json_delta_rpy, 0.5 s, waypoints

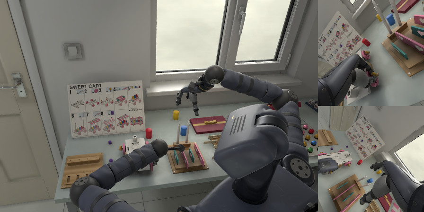R 540 -180 312, 0 0 -100, 99 17 0, 96, tips 15 -10 124, 24 101 125, 6 104 125, -10 40 68, -21 39 60. L 547 -16 54, 9 4 -100, -94 33 -7, 1, tips 16 -35 124, 16 -58 125, 7 -45 63, -10 -43 56, -22 -42 51. Base. Camera -158 381 868, 73 -43 -53, -50 -87 2

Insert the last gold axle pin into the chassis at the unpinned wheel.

{"right": {"position": {"x": 0.7, "y": 0.8, "z": -6.5}, "rotation": {"roll": 0.0, "pitch": 0.0, "yaw": 1.5}, "grip": 0.54, "thumb": {"thumb_x": 0.1, "thumb_y": 25.2, "thumb_z": 0.7}, "index": {"index_x": 0.0, "index_y": -23.8, "index_z": 0.4}, "middle": {"middle_x": 0.0, "middle_y": -24.3, "middle_z": 0.0}, "ring": {"ring_x": 0.1, "ring_y": 0.5, "ring_z": -1.9}, "little": {"little_x": -0.1, "little_y": -0.2, "little_z": -0.9}}, "left": {"position": {"x": -0.9, "y": 1.0, "z": 16.4}, "rotation": {"roll": 0.0, "pitch": 0.0, "yaw": -0.2}, "grip": 0.10, "thumb": {"thumb_x": -0.2, "thumb_y": 6.4, "thumb_z": 0.1}, "index": {"index_x": -0.6, "index_y": -6.3, "index_z": 0.0}, "middle": {"middle_x": 0.0, "middle_y": 1.0, "middle_z": 1.4}, "ring": {"ring_x": -0.1, "ring_y": 0.4, "ring_z": 1.8}, "little": {"little_x": 0.6, "little_y": 0.7, "little_z": 0.2}}}
